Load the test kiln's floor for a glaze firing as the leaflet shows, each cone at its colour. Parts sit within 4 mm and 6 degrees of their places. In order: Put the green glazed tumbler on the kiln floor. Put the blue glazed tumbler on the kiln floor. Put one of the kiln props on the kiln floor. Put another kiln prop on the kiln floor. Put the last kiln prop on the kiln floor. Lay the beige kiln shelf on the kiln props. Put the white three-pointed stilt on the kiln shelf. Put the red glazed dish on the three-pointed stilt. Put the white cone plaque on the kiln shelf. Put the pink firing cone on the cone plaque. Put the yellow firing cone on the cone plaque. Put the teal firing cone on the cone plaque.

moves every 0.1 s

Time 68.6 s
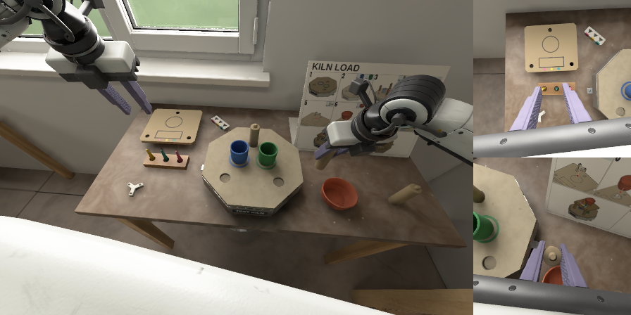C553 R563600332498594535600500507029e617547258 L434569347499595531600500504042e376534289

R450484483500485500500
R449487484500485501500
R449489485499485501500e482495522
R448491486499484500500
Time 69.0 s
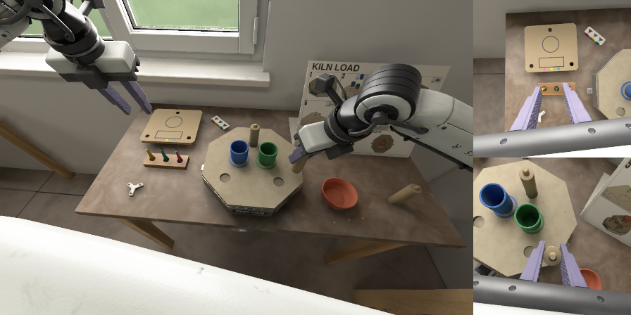C553 R538593324489594532595500533029e610546268 L434569347498595531600500504042e376534289

R447492487500484500500
R447494488500485501500
R447496490500485501500
R446498491500485501500
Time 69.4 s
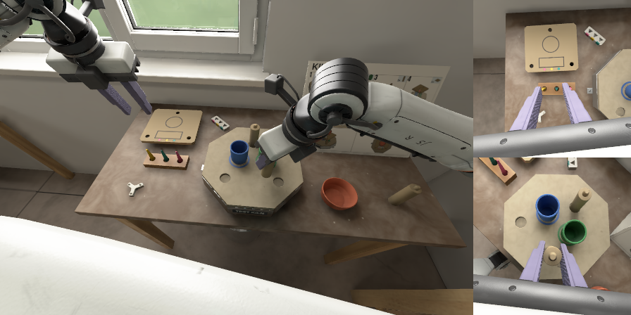C553 R514590319482594528584500554029e596545279 L434569347498595531600500504042e376534289

R446501493500485500500
R449504497500487500500
R457508502501491501500
R468511506501494501500
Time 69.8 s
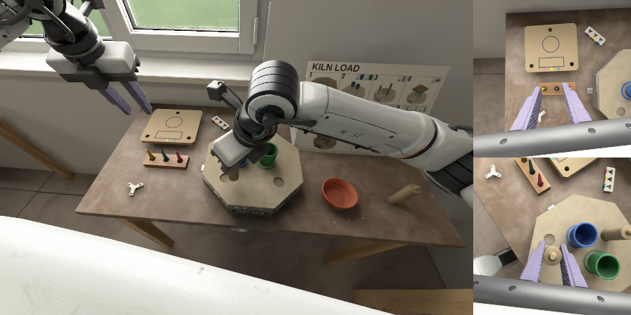C553 R492592317477594524572500569029e580545287 L434569347498595531600500504042e376534289

R483513508
R495512507
R499507504
hold
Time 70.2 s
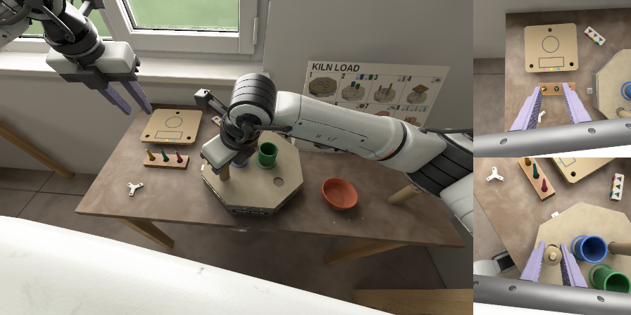C553 R487597320476594524570500571029e575548287 L434569347499595531600500504042e376534289

hold
hold
R502504502499501500500
R502509504
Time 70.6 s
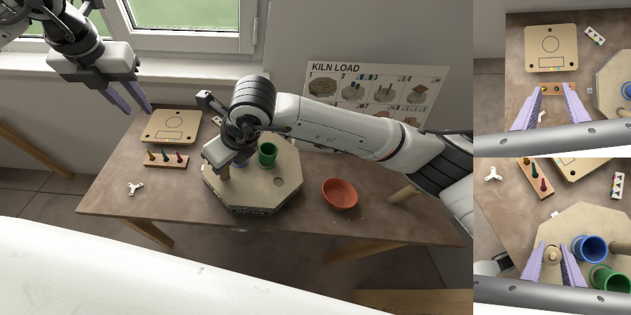C553 R488598321476594523571501571029e576548287 L434569347499595531600500504042e376534289

R501509503
R500507501
R500506500
R500505500
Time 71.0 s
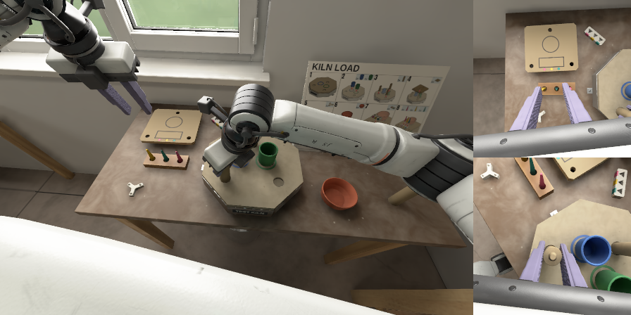C553 R488601321476594524571500570029e576550287 L434569347499595531600500504042e376534289

hold
hold
R500500499
hold
R500500500499500500513
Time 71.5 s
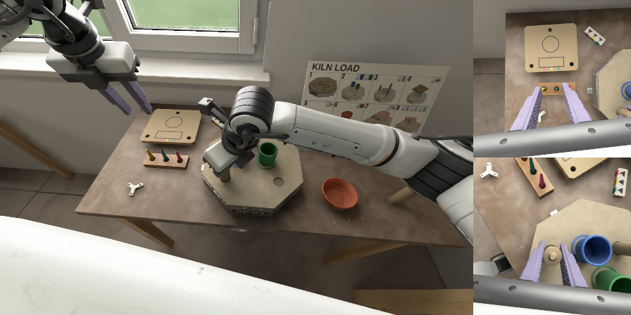C553 R488602321476594524571500570029e576550287 L434569347499595531600500504042e376534289

hold
hold
hold
hold
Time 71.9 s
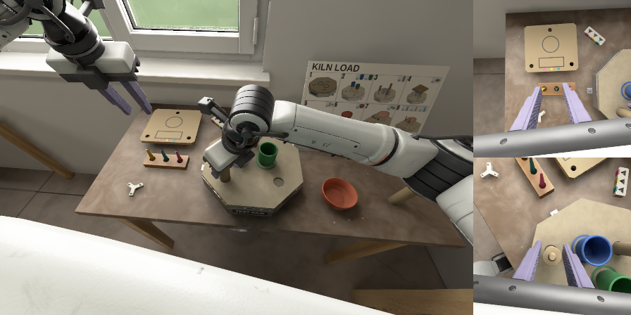C553 R488602321476594523571501570042e576550287 L434569347499595531600500504042e376534289

R501495499
R503490497
R504486496
R505484496
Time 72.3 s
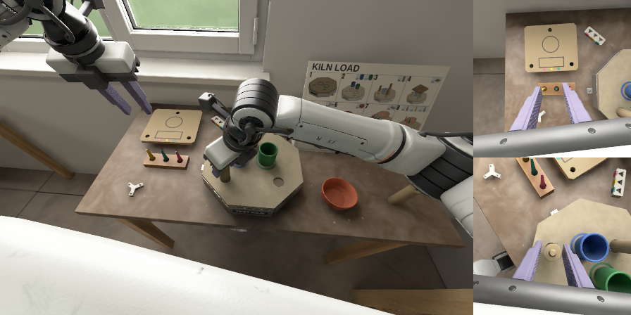C553 R489599320476594523571501570042e577548287 L434569347499595531600500504042e376534289

R504483496
R505483496
R508484496
R512485496500501500500
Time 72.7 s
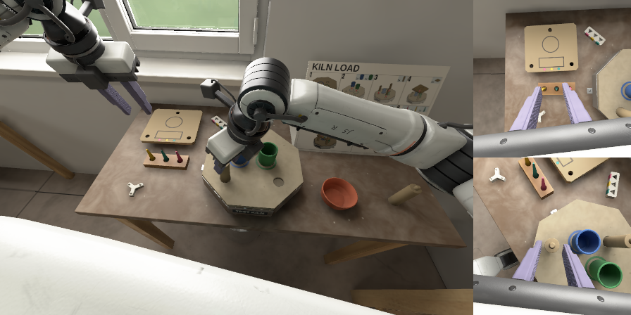C553 R491591318476594523571501570042e579545287 L434569347499595531600500504042e376534289

R520488495500502500500
R529491494500504500500
R541493494500509500500
R549496494499514500503
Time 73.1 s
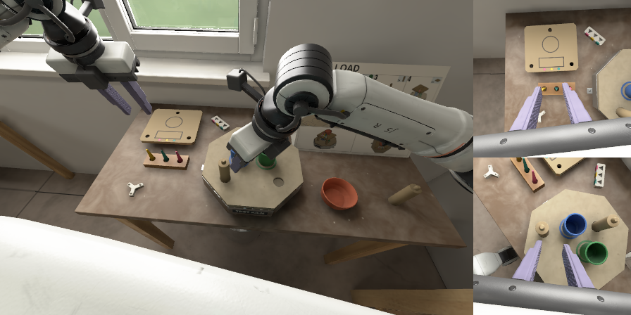C553 R504586316478594525576501565042e590543283 L434569347499595531600500504042e376534288

R552498494499517500500
R553499494499519499505
R552500494499519499500
R552501494499519499504
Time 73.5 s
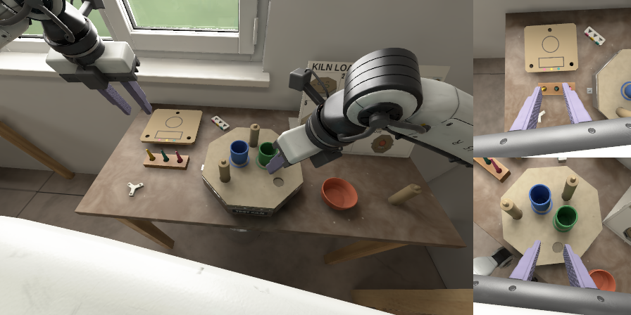C553 R528585313485594530591501541047e606543272 L434569347499595531600500504042e376534289

R553502494499519499500
R553503494499518499503
R553503495499518499500
R553503495499519499500
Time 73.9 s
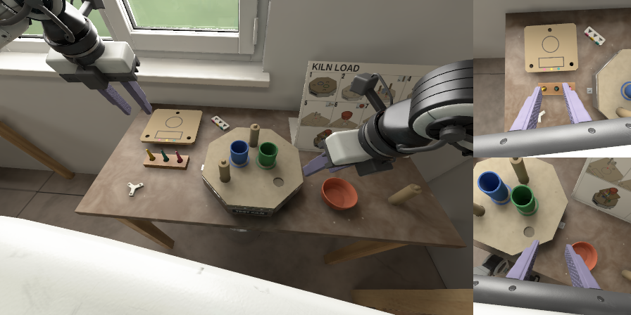C553 R551586310494595532599501513053e620543256 L434569347499595531600500504042e376534289

R553504494499519500500
R553504494500519500500
R552505494500519499500
R552506495499519499503
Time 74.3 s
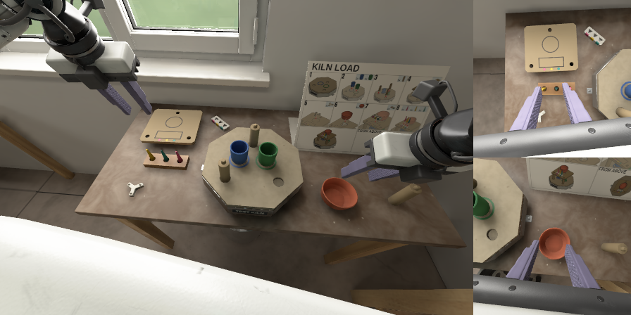C553 R575588308504595532599501484053e628541239 L434569347499595531600500504042e376534289

R552507495499519499500
R553507495500518499500
R553508495500518499500
R552510495499518499500
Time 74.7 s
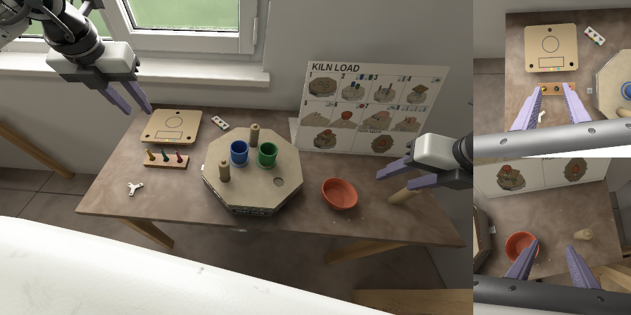C553 R596591305512595529592501460056e632538225 L434569347499595531600500504042e376534289

R549513497499514500500
R543514498500509500500
R530514499
R516513501500501499500
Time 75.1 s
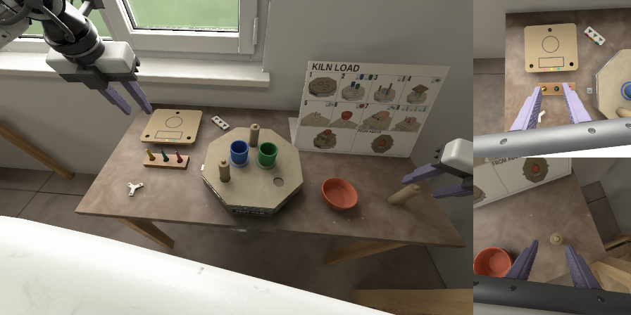C553 R617598304517595525583501444056e633537217 L434569347499595531600500504042e376534289

R506508502
R502503501
hold
R500500500
hold
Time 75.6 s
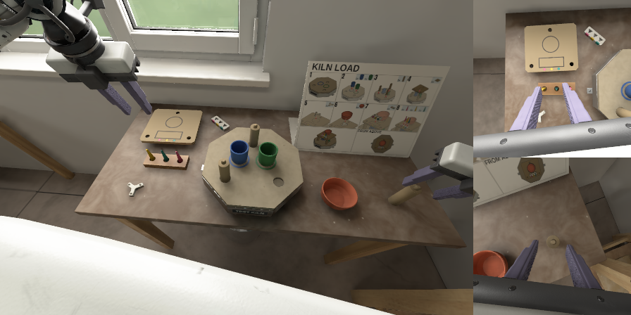C553 R619600304517595525582500443056e633537217 L434569347499595531600500504042e376534289

R501505501
R503512501
R504520504
R505525506
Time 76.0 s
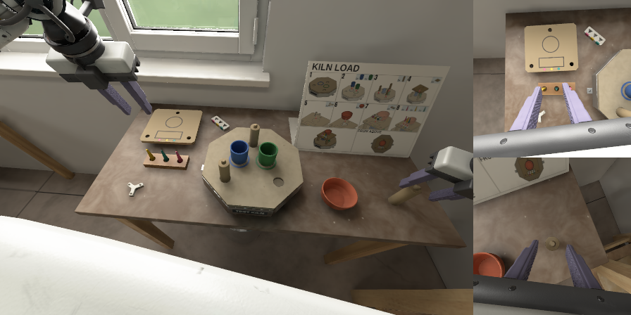C553 R620603305517595525582500443056e633538217 L434569347499595531600500504042e376534289

R505525507e499505506
R504522506e499504506
R503516505e499504505
R502511503
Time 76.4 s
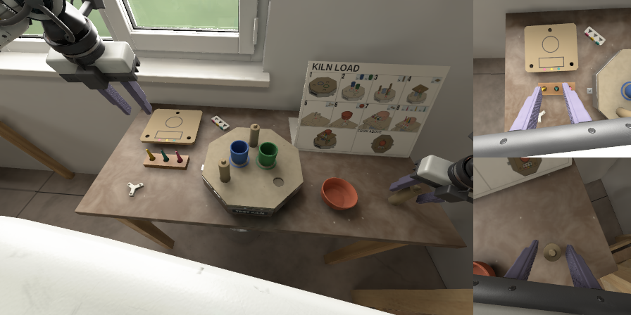C553 R622615308517595525582500443056e632541220 L434569347499595531600500504042e376534289

R501505501
hold
hold
R500500500500500500460
R500500500500500500460
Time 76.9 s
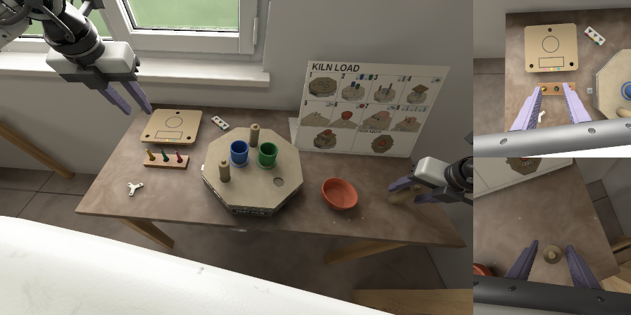C553 R622616308517595525582500443056e632541220 L434569347499595531600500504042e376534289

R500500500500500500460
hold
R500500500500500500466
hold
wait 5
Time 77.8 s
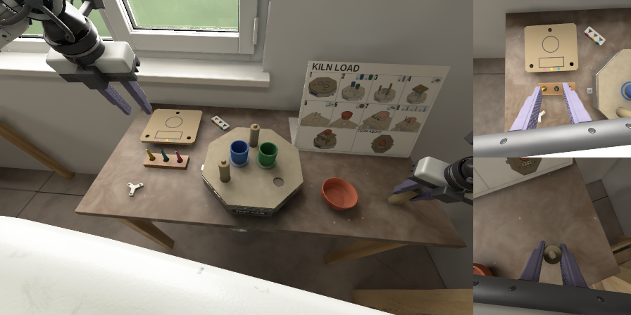C553 R622616308517595525582500443029e632541220 L434569347499595531600500504042e376534289

R500493500
R498486500
R491477501500499500500
R482471502500497500500
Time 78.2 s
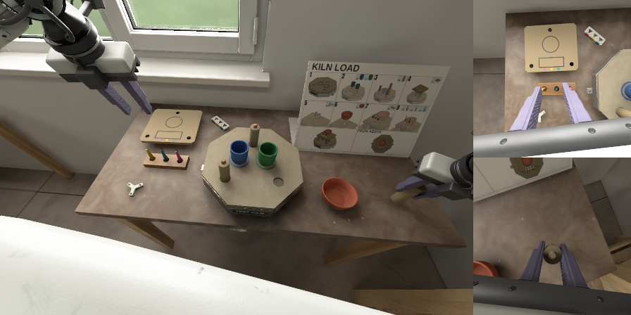C553 R620610308517595525583500444029e632540220 L434569347499595531600500504042e376534289

R469471503500494500500
R459474504500491500500
R453478505500488500500
R451482505500488500500
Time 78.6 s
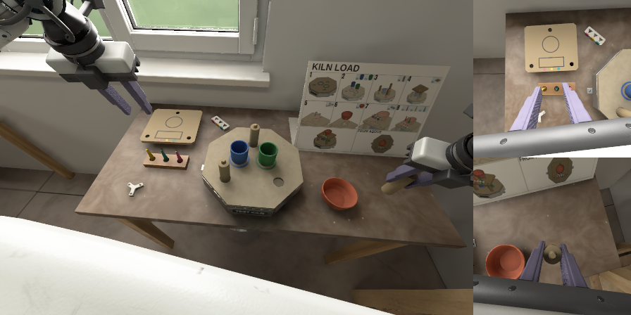C553 R603599310514595528590500455029e631540227 L434569347499595531600500504042e376534289

R449485505500488500500e494504528
R448487505500488501500e491502532
R448490505500488501500
R448492505500488500500
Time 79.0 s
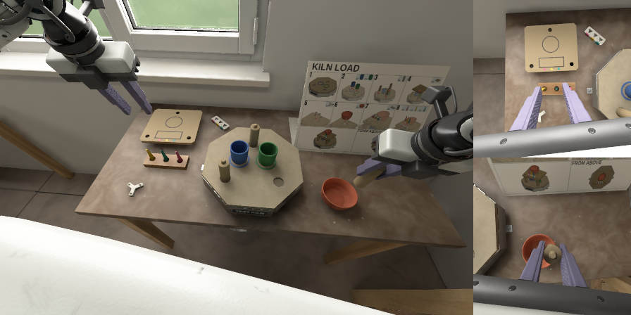C553 R581593312509595530596500472029e628542241 L434569347498595531600500504042e376534289

R448493505500487500500
R447494505500488501500
R447496505500488501500
R448498504500488500500
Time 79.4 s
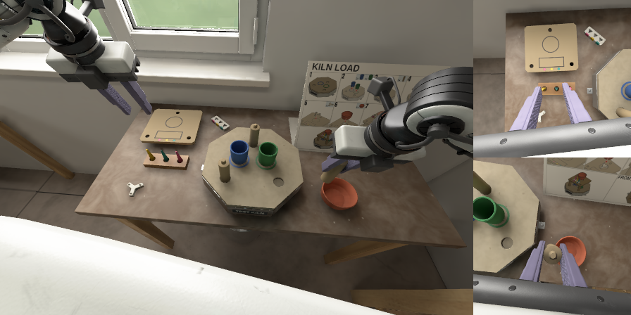C553 R557590315503595531600500491029e618545258 L434569347498595531600500504042e376534289

R448501504500488500500
R449503504500489500500
R455506504500492501500e472502526
R464510503500495501500
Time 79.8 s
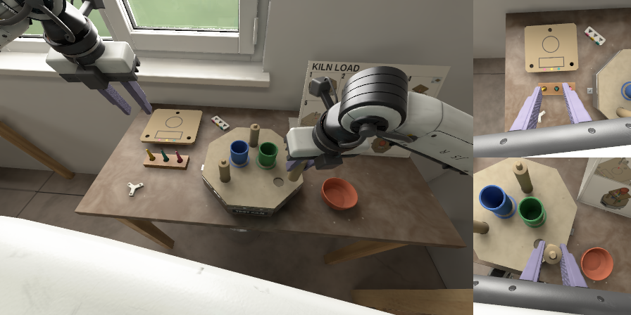C553 R535592316498595530600499507029e605546272 L434569347498595531600500504042e376534289

R478512502
R490513501
R497509500
hold
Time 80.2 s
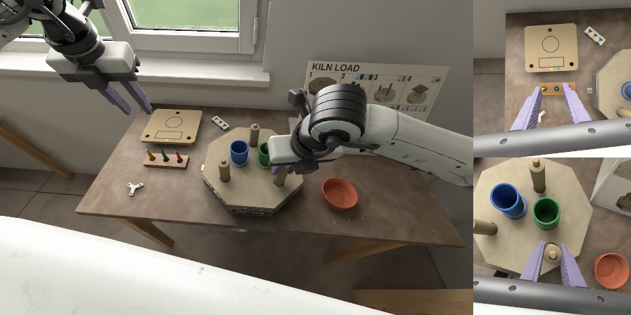C553 R529597317497595531600500509029e600549275 L434569347499595531600500504042e376534289

hold
R502504501
R503508501
R502509500
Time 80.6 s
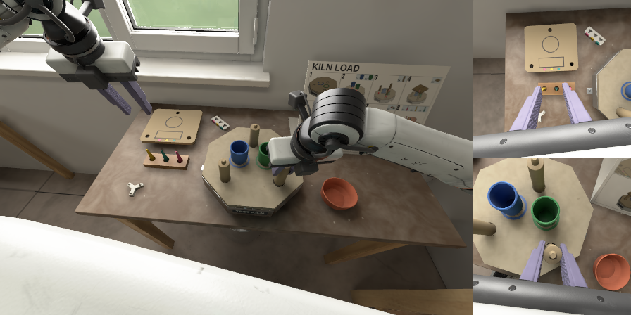C553 R529598317497595530600500509029e601550274 L434569347499595531600500504042e376534289

R500507500
R500506500
R500505500
hold
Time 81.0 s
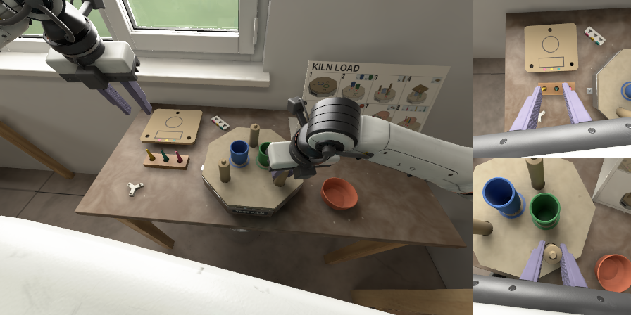C553 R529602317497595531600500509029e601551273 L434569347499595531600500504042e376534289

hold
R500500500
hold
R500500500500500501513
hold
R500500500500500500500
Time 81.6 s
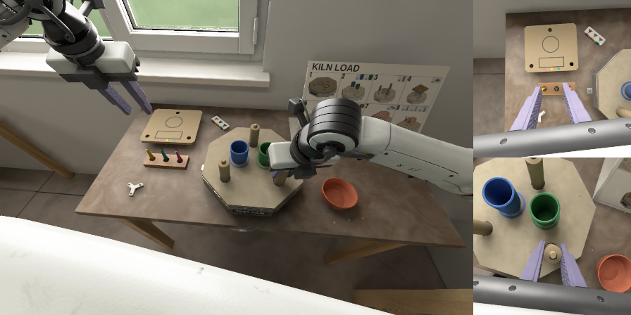C553 R529602317497595531600501509029e602552273 L434569347499595531600500504042e376534289

hold
hold
hold
L499501500500500499500
R500495498 L495505501
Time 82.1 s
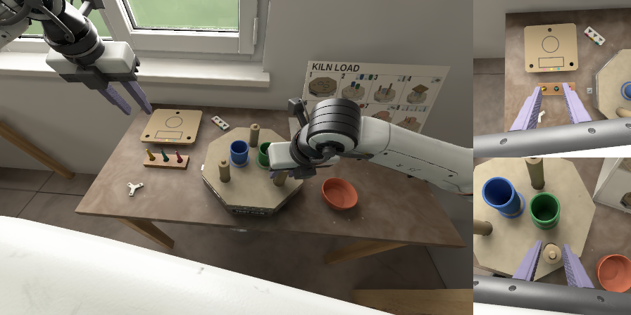C553 R529602317497595531600500509042e601551273 L434569347499595531600500504042e376534288

R500490497 L490510503500500497500
R501485496 L486515504501499492500
R501483494 L484518504501498487503
R501481493 L485517504502498485500
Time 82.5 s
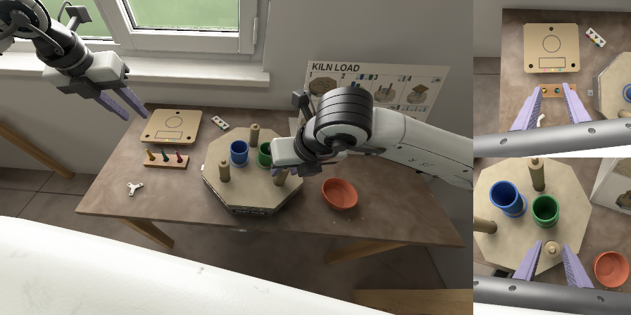C553 R530597316497595531600501509042e602549274 L429575348507595531599491505042e369533278

R501481494 L487516505503497483509
R502481498500501502500 L488515505502497482500
R502482503500501505500 L488515505502498483507
R502486508500501509500 L488515505503498483500
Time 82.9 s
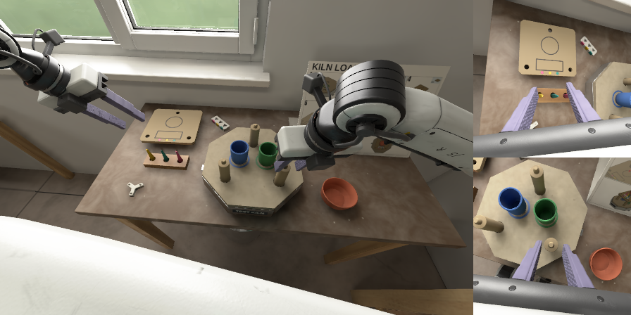C553 R530588314495595531600503508042e604545273 L423582350530589535594466508058e363528262

R502490513500502513500 L488514505503497482507
R502493515501503516500 L488513505502497482500
R502494516502503518497 L488514506502497483507
R502495516502503518500 L488514506503497483500
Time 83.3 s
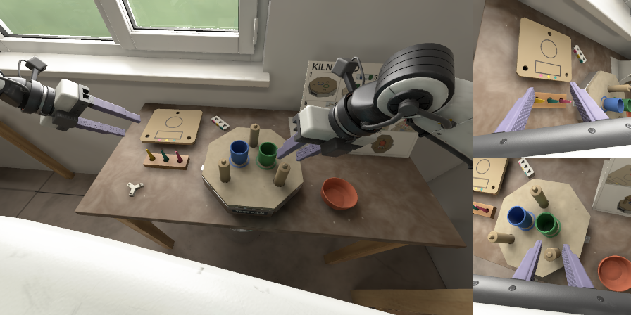C553 R531584320476592532597524505042e611549265 L418588352551577539581442510072e362524255

R502495516501503518500 L488514506503497483504
R501496516501502518500 L487514506502497483500
R501496516501502518496 L488513506502498482500
R502496516501503518500 L488513506503498482500
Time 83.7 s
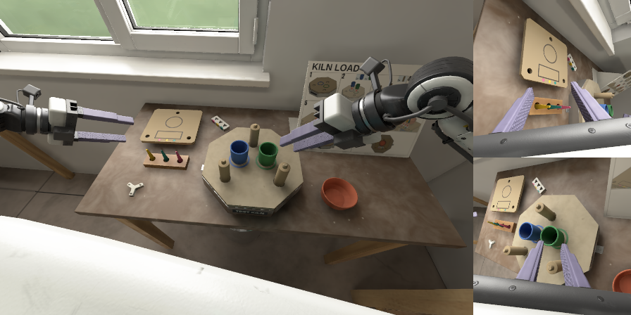C553 R532582328450579535585553502035e616555256 L411596355569557544559420511076e362527257

R502496516502503518500 L488513507503497483500
R503496517502503518500 L488513507502497483500
R503496517501503518497 L488513507502497483500
R503496517501503518500 L488513509503497483500
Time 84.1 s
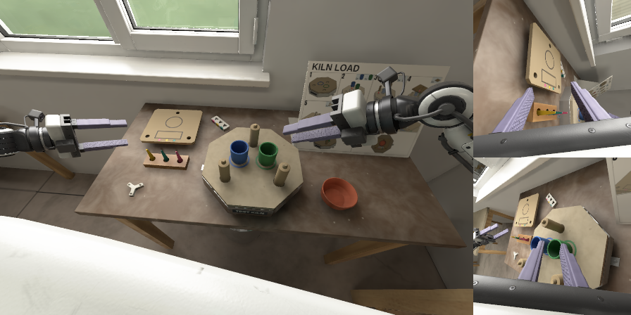C553 R533580335432562539567574499032e618561249 L406602358579535549535407510076e364534265

R503496516502503518500 L488514510503497483500
R503496516502503518500 L489516511502497486500
R504496517501503518500 L491517512502498490500
R504495517501503518500 L499513511501499494500
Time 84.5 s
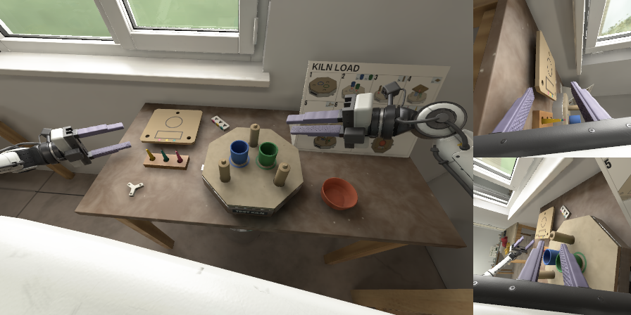C553 R535578342421543544547588499032e615568245 L401608362583517553516402508076e372549277

R504496516501503518500 L505508510
R505496516501503518500 L504503506
R505496516501503518500 L501500502500499500500
R505496517501503517500
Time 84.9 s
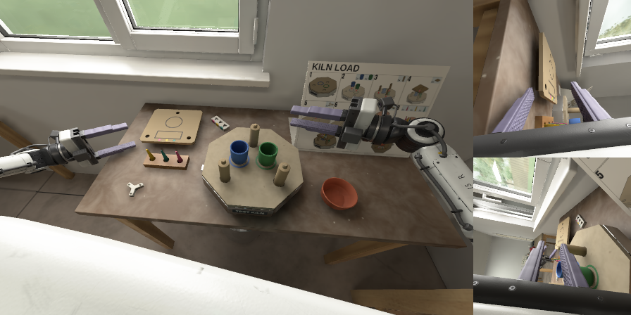C553 R537576350414516548517598499032e608577245 L402611365583514553512401507076e374553279

R505497517501503515500 L500500500
R505498517501502510500
R505499515501501506500
R503499509
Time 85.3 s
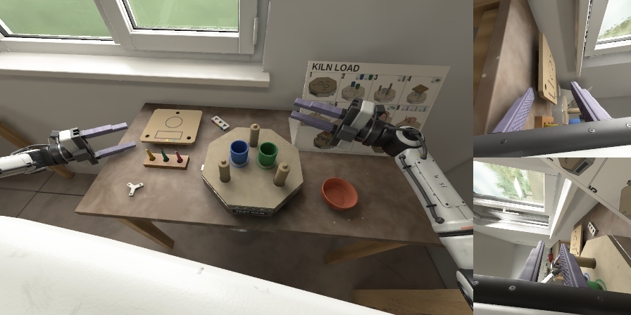C553 R540575357414500550500600500032e601582249 L403611365583514554512401508076e374553279

hold
hold
hold
L504501503
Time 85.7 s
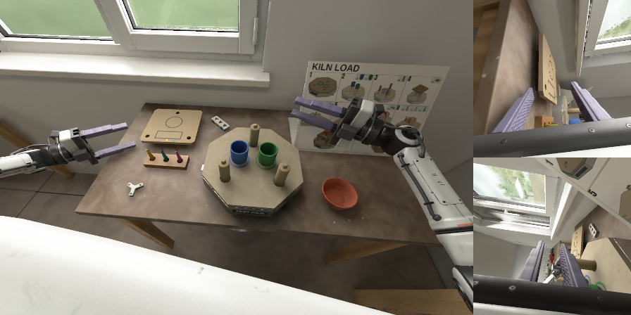C553 R540575358414500551500600500032e601582249 L403611365583514554512401508076e374553279

L510502507
L518504512
L522504515e507501510
L522504514
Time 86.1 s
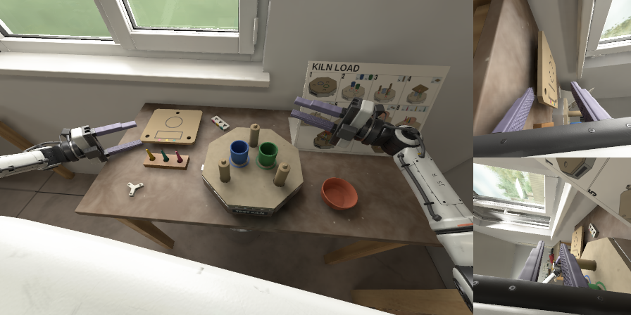C553 R540575358414500551500600500032e601582249 L409612370583514554511401507076e376554282

L520503512
L515502509
L509501507
L504501503
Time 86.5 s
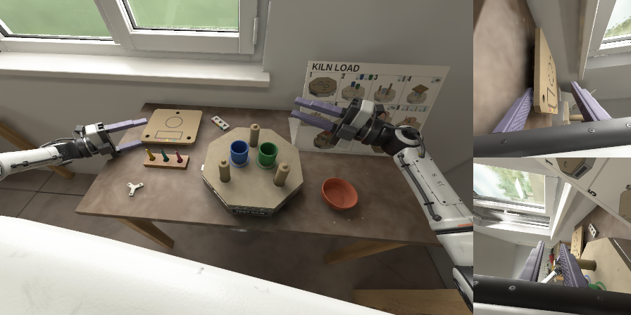C553 R540575358414500551500600500032e601582249 L416613374583514554511401507076e378555284

L501501501
hold
L500500500500500500460
L500500500500500500460
L500500500500500500460
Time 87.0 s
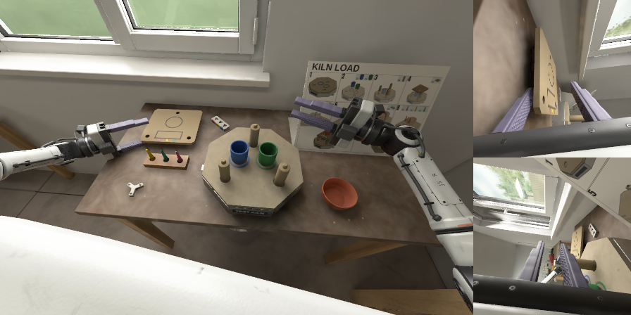C553 R540575358414500551500600500032e601582249 L417613375583514554511401507073e378555284

L499500500500500500460
L500499500500500500460
L501499500500500500466
hold
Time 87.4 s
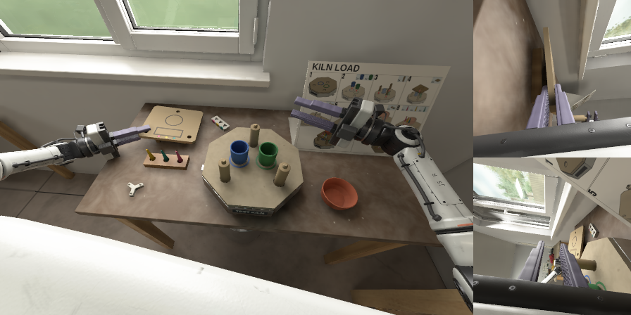C553 R540575358414500551500600500032e601582249 L417613375583513554511401507011e378555284

hold
hold
L500501500
hold
hold
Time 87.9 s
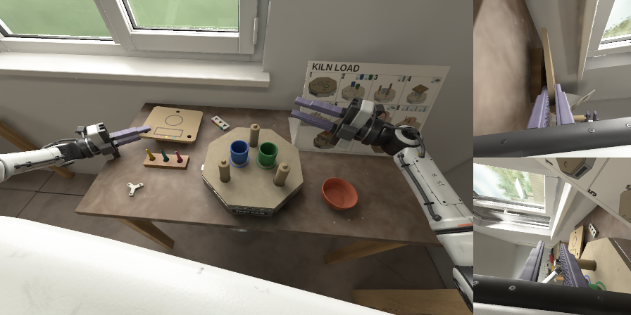C553 R540575358414500551500600500032e601582249 L417613375583512554510401506011e379556284

L501494500
L502486500
L508475500500504500500
L516465499502507497500
